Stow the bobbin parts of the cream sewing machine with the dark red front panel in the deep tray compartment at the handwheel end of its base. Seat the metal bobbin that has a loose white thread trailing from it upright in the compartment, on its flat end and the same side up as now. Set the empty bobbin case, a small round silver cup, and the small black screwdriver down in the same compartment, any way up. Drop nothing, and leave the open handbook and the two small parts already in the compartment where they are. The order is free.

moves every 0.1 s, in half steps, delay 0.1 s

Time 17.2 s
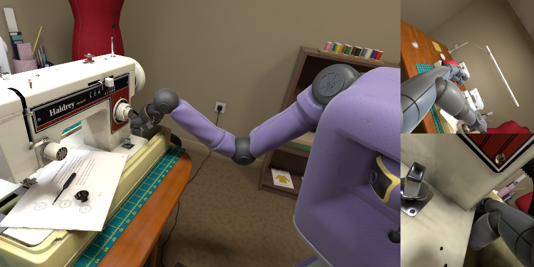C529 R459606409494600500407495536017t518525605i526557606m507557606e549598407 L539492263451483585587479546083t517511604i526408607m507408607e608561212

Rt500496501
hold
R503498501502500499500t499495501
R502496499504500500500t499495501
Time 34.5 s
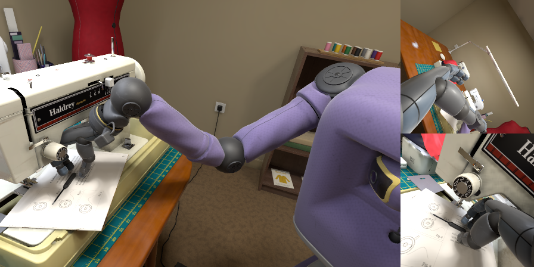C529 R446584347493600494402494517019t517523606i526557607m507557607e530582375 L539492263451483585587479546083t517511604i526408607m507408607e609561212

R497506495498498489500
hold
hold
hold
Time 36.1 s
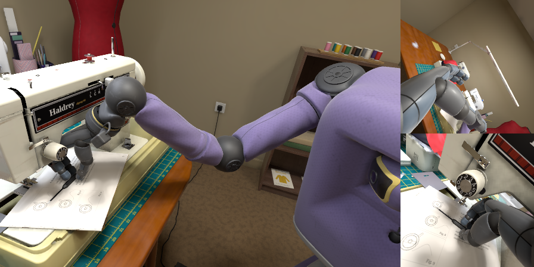C529 R447586347499600493401500515008t517530605i526554606m507554606e529581374 L539492263451483585587479546083t517511604i526408607m507408607e609561212

R520498502503488501500
R515498502503488501500
R514498500504486500500
R514496500504486500500
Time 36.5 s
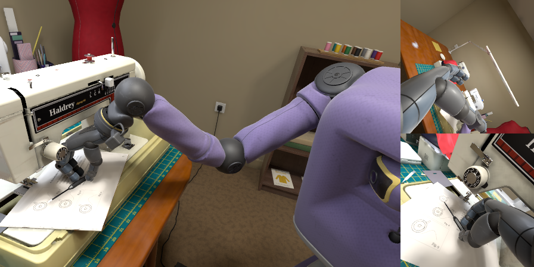C529 R451586347499600496400500505010t517528605i526553606m507553606e531584376 L539492263451483585587479546083t517511604i526408607m507408607e609561212

R515496502502488499500
R515498502502488499500
R514498500503488501500
R514498500503488501500
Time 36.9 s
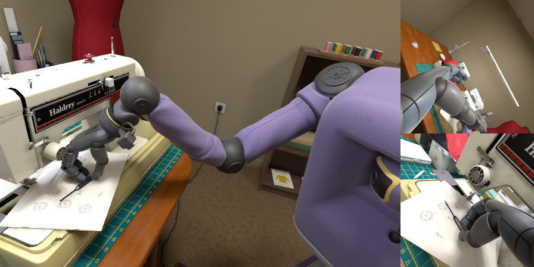C529 R454586347500600498400500496010t517528605i526553606m507553606e531585378 L539492263451483585587479546083t517511604i526408607m507408607e609561212

R513496501503488501500
R513496501503488501500
R510498501502492499500
hold
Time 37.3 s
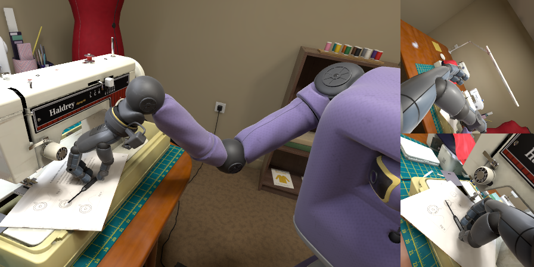C529 R456586347500600500401500488010t517528605i526553606m507553606e532586379 L539492263451483585587479546083t517511604i526408607m507408607e609561212

hold
R503496501
hold
Rt500493500i500506500m500506500
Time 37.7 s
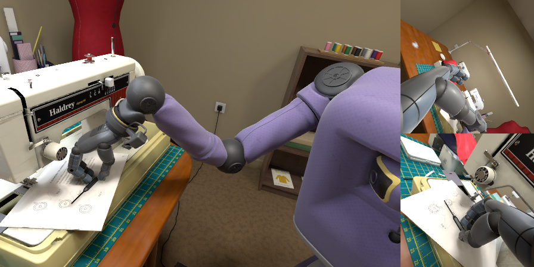C529 R456586347500600500401500487010t517528605i526553606m507553606e532586380 L539492263451483585587479546083t517511604i526408607m507408607e609561212

hold
Ri500505500m500505500
hold
hold
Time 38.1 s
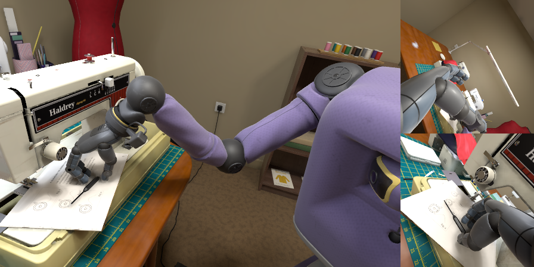C529 R456586347500600500401500487022t516521605i526559606m507559606e532586380 L539492263451483585587479546083t517511604i526408607m507408607e609561212

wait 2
R502498496501504502500
R503498493501508502500
R503496493500510500500
R503496493500510500500
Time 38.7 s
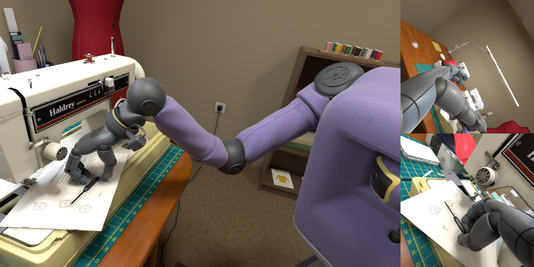C529 R457586346500600500400500492022t516521605i526559606m507559606e532586378 L539492263451483585587479546083t517511604i526408607m507408607e609561212

R502498492500510500500
R502498492500510500500
R503496493500510500500
R503496493500510500500
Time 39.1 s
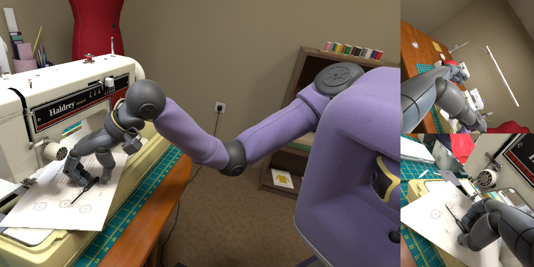C529 R457586344500600500400500499022t516521605i526559606m507559606e532586376 L539492263451483585587479546083t517511604i526408607m507408607e609561212

R503498493500510500500
R504498491500510500500
R504496491500510500500e495494496
R506496494500508500500e495496503
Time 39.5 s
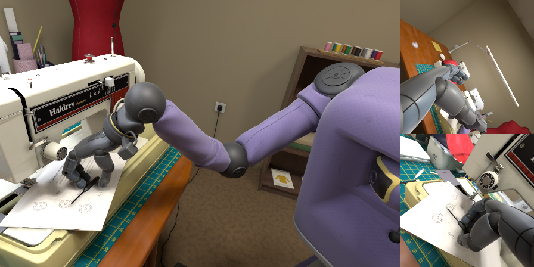C529 R457586342500600500400500507022t516521605i526559606m507559606e532585374 L539492263451483585587479546083t517511604i526408607m507408607e609561212

R506496499
R511498498498498501500
R514498500498494501500
R515498502500492500500
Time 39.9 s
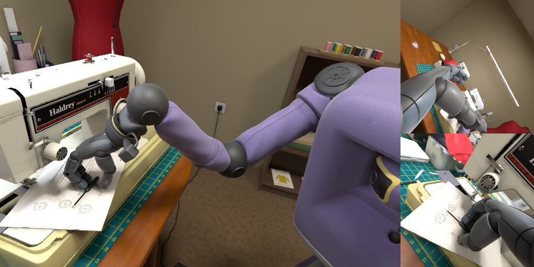C529 R459586342500600500400500507022t516521605i526559606m507559606e533586375 L539492263451483585587479546083t517511604i526408607m507408607e609561212

R514496503500492500500
R514498503500492500500
R514498503500492500500
R515496502500492500500
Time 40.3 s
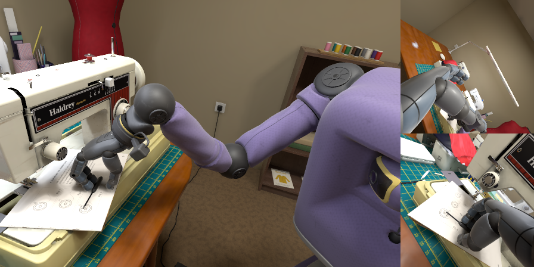C529 R462586342500600500400500501022t516521605i526559606m507559606e534588377 L539492263451483585587479546083t517511604i526408607m507408607e609561212

R515496502500492500500
R515498502500492500500
R518498503
R520498502
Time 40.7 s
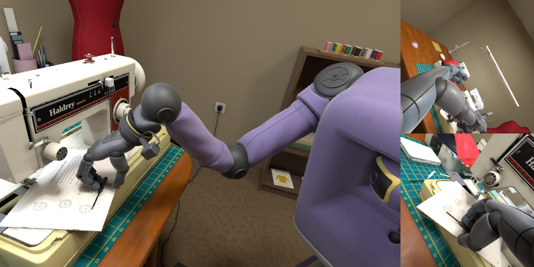C529 R465586343500600500400500496022t516521605i526559606m507559606e535589378 L539492263451483585587479546083t517511604i526408607m507408607e609561212

R522498501
R523498502
R521496503
R515496502
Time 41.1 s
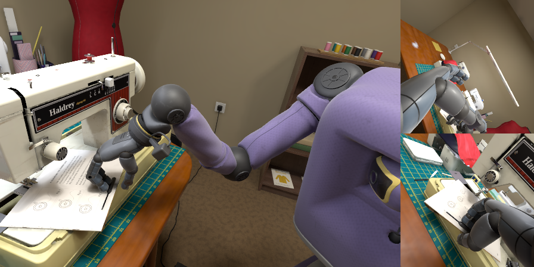C529 R469586343500600500400500496022t516521605i526559606m507559606e537591379 L539492263451483585587479546083t517511604i526408607m507408607e609561212

hold
hold
hold
R503498501500500504500t500498500i500502500m500502500
R503498501500500512500
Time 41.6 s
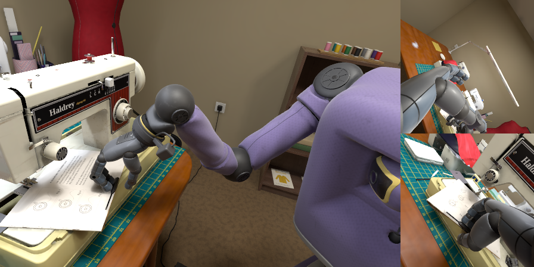C529 R470586343499600500400499496023t516521605i526559606m507559606e538591379 L539492263451483585587479546083t517511604i526408607m507408607e609561212

R501498502499500517500
R501498502500500519500
R504500502500500519500
R503500501498500520500
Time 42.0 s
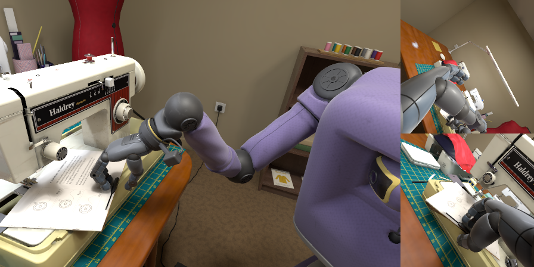C529 R469586343487599500401487496026t516520605i526561606m507561606e540594381 L539492263451483585587479546083t517511604i526408607m507408607e609561212

R503500501498500520500
R503500501500498519500
R503500501500498519500
R501500502498500520500
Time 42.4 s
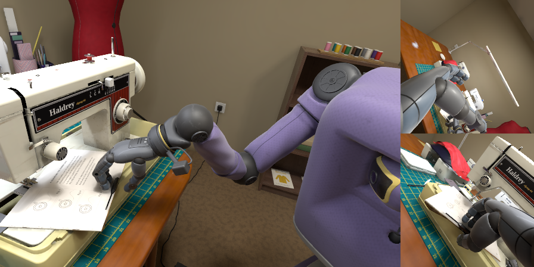C529 R469587343473596499404473495026t516519605i526561606m507561606e545598385 L539492263451483585587479546083t517511604i526408607m507408607e609561212

R501500502498500520500
R503500501500500519500
R503500501500500519500
R503500501498500520500
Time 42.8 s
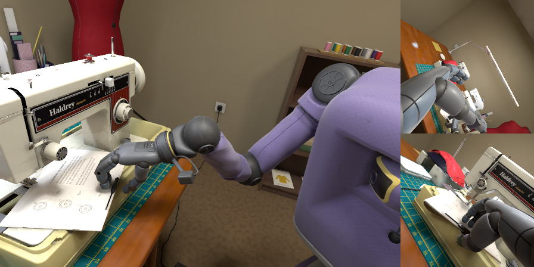C529 R469587343458591498410458495026t516519605i526561606m507561606e551602389 L539492263451483585587479546083t517511604i526408607m507408607e609561212

R503502501498500520500
R501502502500500519500
R501500502499500517500
R503500501500498514500
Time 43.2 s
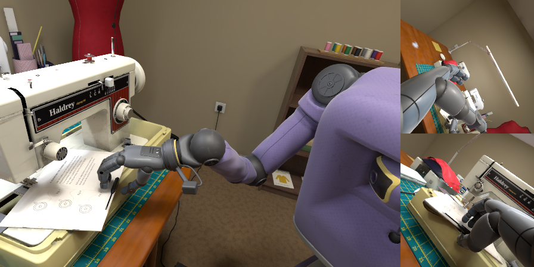C529 R469588343445584497416445496026t516519605i526561606m507561606e556605392 L539492263451483585587479546083t517511604i526408607m507408607e609561212

hold
R501498502499500503500
R501496502
Rt500505500i500496500m500496500
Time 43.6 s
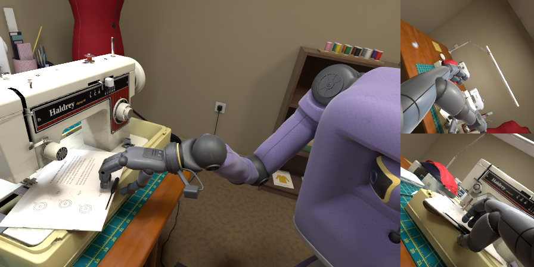C529 R469588343442582497418442495026t516519605i526561606m507561606e557605393 L539492263451483585587479546083t517511604i526408607m507408607e608561212

hold
Ri500496500m500496500
Rt500504500i500496500m500496500
Ri500496500m500496500
Rt500503500i500496500m500496500
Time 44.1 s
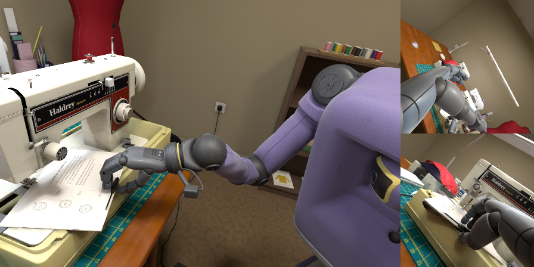C529 R469588343443582497418442495015t517525605i526556606m507556606e557605393 L539492263451483585587479546083t517511604i526408607m507408607e608561212

Rt500503500i500496500m500496500
Rt500503500i500496500m500496500
Rt500503500i500496500m500496500
Rt500504500i500495500m500495500
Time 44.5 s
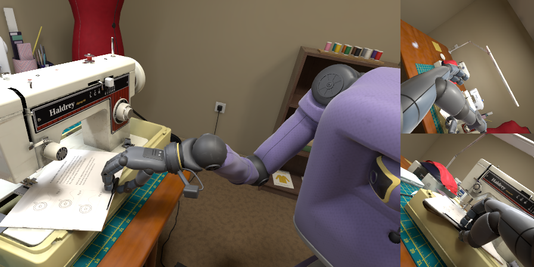C529 R469588343443582497418442495007t517528605i526551606m507551606e557605393 L539492263451483585587479546083t517511604i526408607m507408607e608561212

Rt500499500i500499500m500499500
Rt501505498i500497498m500498499
Rt501511497i500494497m500496498
Rt501513496i500492496m500495498
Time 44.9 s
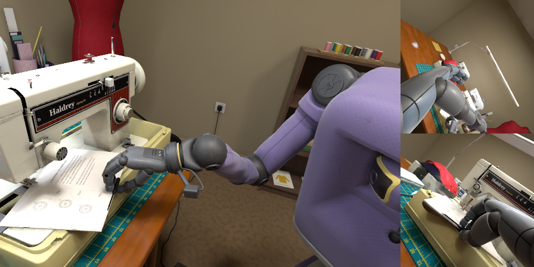C529 R469588343443582497418442495005t517529605i526549606m507549606e557605393 L539492263451483585587479546083t517511604i526408607m507408607e608561212

Ri500492497
hold
hold
R507490503500502500500
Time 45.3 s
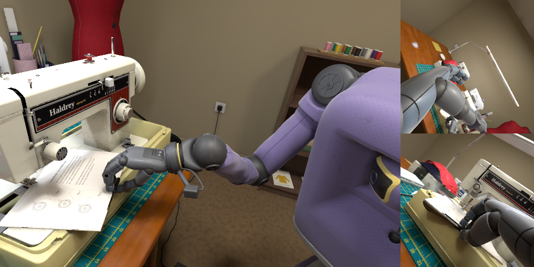C529 R469588343443582497418442495003t517530605i526549606m507549606e557605393 L539492263451483585587479546083t517511604i526408607m507408607e608561212

R514482508500506500500
R520474516500510500500
R523468528499516498500
R528466548501522497500
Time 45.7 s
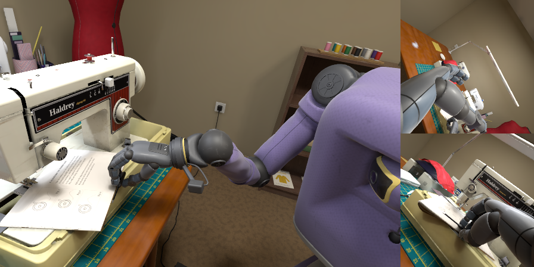C529 R472583346443582501418443502003t517530605i526549606m507549606e558605391 L539492263451483585587479546083t517511604i526408607m507408607e608561212

R530468566501530497500e499500503
R527476577501534497500
R524484584501534497500
R523492585499534498500
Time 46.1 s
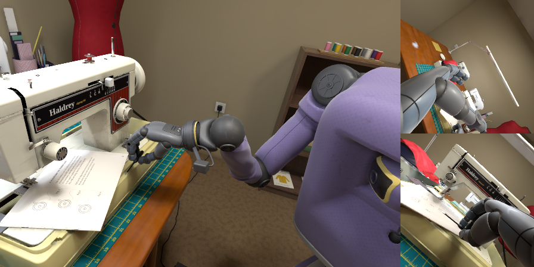C529 R477579360446583512419444518003t517530605i526549606m507549606e558606392 L539492263451483585587479546083t517511604i526408607m507408607e608561212

R521496586498536497500
R518498585498536497500
R517502586501534497500
R515504588501534497500e505498523
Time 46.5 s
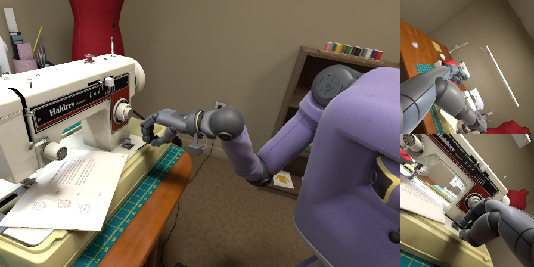C529 R481579382453585526426447542003t517530605i526549606m507549606e561607395 L539492263451483585587479546083t517511604i526408607m507408607e608561212

R514506586498534497500
R510508584498532497500
R507508576498530497500
R506506558499524498500
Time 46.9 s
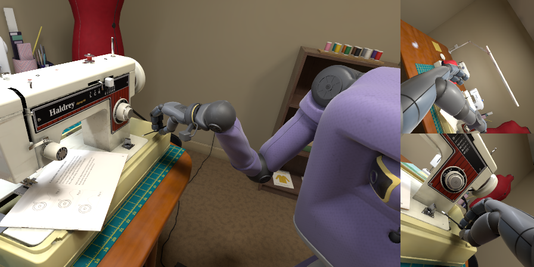C529 R483580398462586534436449557003t517530605i526549606m507549606e562606399 L539492263451483585587479546083t517511604i526408607m507408607e609561212

R503502538499516498500
R503500519500508500500
hold
hold
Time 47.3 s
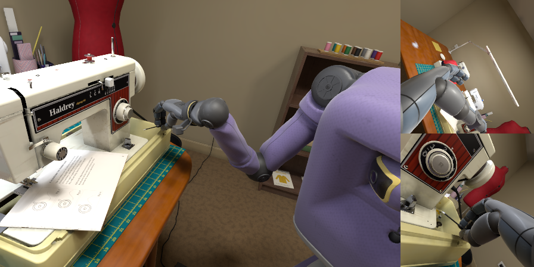C529 R484581405466586537442450564003t517530605i526549606m507549606e562606400 L539492263451483585587479546083t517511604i526408607m507408607e609561212

hold
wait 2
R501498497
hold
hold
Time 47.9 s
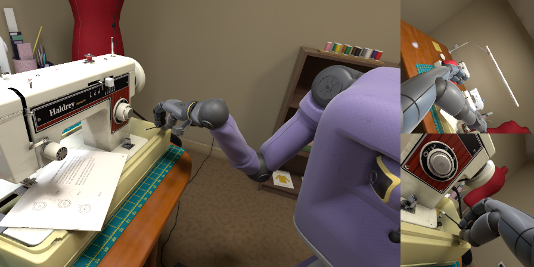C529 R483582405466586537442450564003t517530605i526549606m507549606e562606400 L539492263451483585587479546083t517511604i526408607m507408607e609561212

R503496501
hold
R501498502499502498500
R495500508497504495500
R489504512494506494500e483496480
R482506516492508491500e477496467
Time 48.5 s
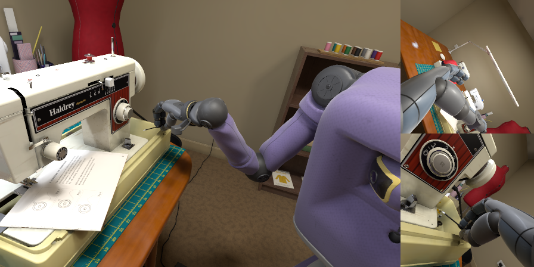C529 R483582406469588536442452566003t517530605i526549606m507549606e560606398 L539492263451483585587479546083t517511604i526408607m507408607e609561212

R479510520491510489500e471492469
R479512520490510488500e470488479
R480514517490510488500e471486473
R480516517490512488500e472486463
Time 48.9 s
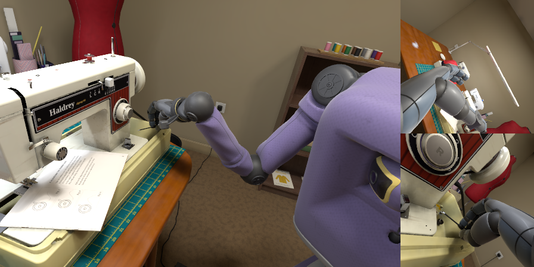C529 R478585409479592532443462573003t517530605i526549606m507549606e554604392 L539492263451483585586479546083t517511604i526408607m507408607e609561212

R481518514490510488500e472486470
R483522511490508488500
R484526508490508488500
R485534502489508486500
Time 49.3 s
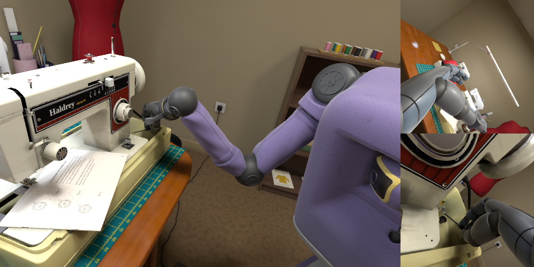C529 R474590412491596526445473579003t517530605i526549606m507549606e549601387 L539492263451483585587479546083t517511604i526408607m507408607e609561212

R487542499490506488500
R491548496491502489500
R492550498495500492500e504504507
R496542500e507506515
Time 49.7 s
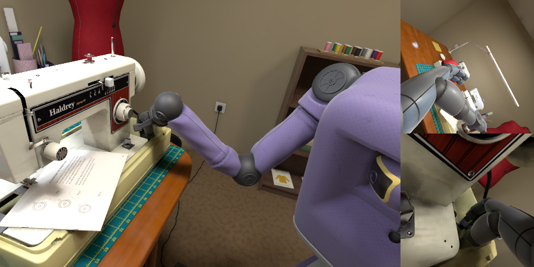C529 R471600411501598519446484583003t517530605i526549606m507549606e549601386 L539492263451483585587479546083t517511604i526408607m507408607e609561212

R497530502502498499500
R498514501
hold
hold
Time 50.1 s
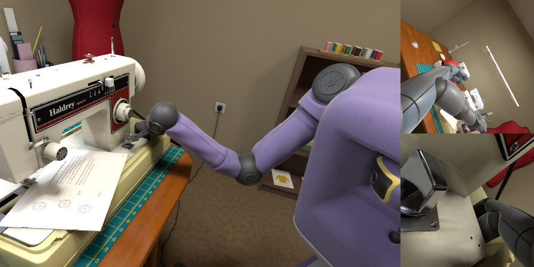C529 R470605411501598520445484582003t516530605i526549606m507549606e550601388 L540492263451483585587479546083t517511604i526408607m507408607e609561212

R501502502
R503500501t502508498i500494498m500497499
Rt501503499i500498499m500499499
Rt500499500i500501500m500501500
Rt500497500i500503500m500503500
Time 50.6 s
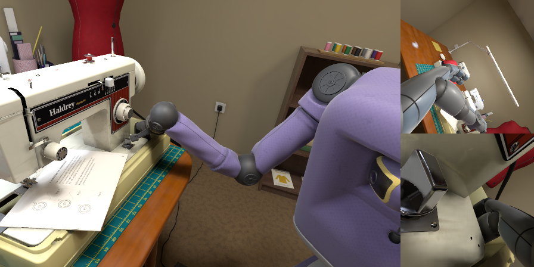C529 R470605411502598520445484582004t516530605i526549607m507549607e550601388 L539492263451483585587479546083t517511604i526408607m507408607e608561212

R503500501t500496500i500504500m500504500
Rt500496500
hold
Rt500495501
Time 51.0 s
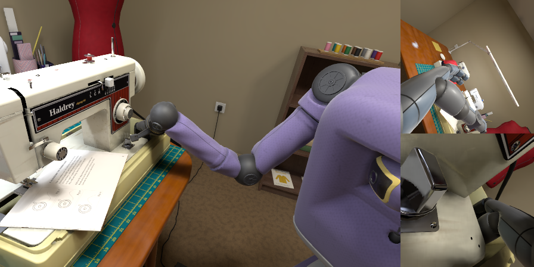C529 R470605412502598520445484582009t516529604i526553607m507553607e550601388 L539492263451483585587479546083t517511604i526408607m507408607e608561212

R503498501t500495501
R503490501t500494501
R503478498501500502500
R506462499500502504500t500498501i500501500m500501500
R511450498501502506500t500501501
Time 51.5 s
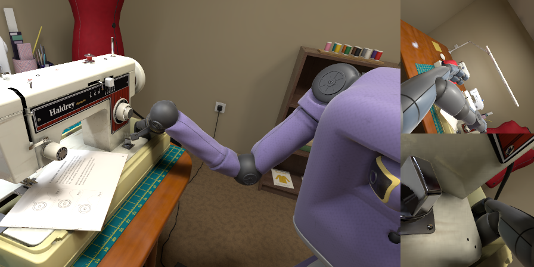C529 R470604411501598520445484582014t516524605i526554607m507554607e549601388 L539492263451483585587479546083t517511604i526408607m507408607e608561212

R512442497506500510500t501502500
R516440495510496515500
R520450494512492516500
R524462492511490514500
